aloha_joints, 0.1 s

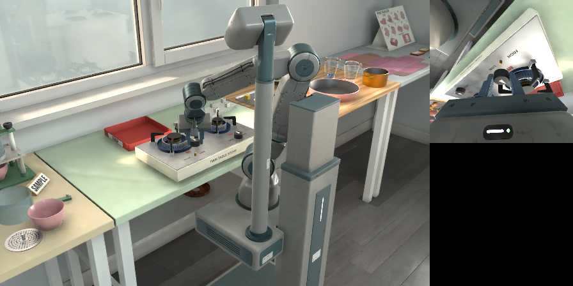R joints -35 -24 14 137 -21 65 94, 263 122 121, 33 -25 -91, 61 79 0, 34. Torso joints 341. Base. Camera -801 1013 795, 66 -61 -44, -69 -73 -1
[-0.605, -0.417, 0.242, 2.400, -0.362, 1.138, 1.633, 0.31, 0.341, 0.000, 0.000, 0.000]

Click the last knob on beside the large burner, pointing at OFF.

[-0.596, -0.383, 0.257, 2.444, -0.362, 1.077, 1.669, 0.21, 0.341, 0.000, 0.000, 0.000]
